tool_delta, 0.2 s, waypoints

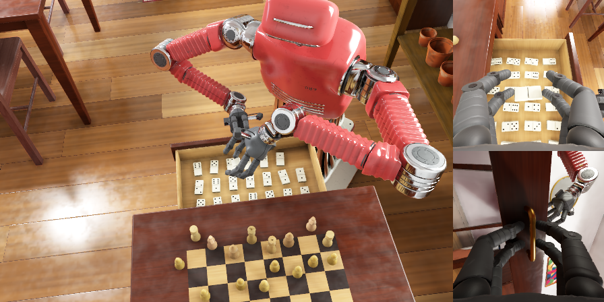R -12 1146 849, 11 -30 -95, -3 -95 30, 16, tips 19 -14 144, 18 19 147, -18 19 147, -18 -14 145. L -40 1024 674, -64 77 -5, -8 0 100, 57, tips 18 36 147, 18 -37 146, -18 -33 146, -18 33 146. Camera 1172, -5 82 57, 100 6 0

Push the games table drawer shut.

R500486554509500500507t499492504i500499500m500500500r500494502 L497500481500500500501t500500500i500500500m500499500r500501500
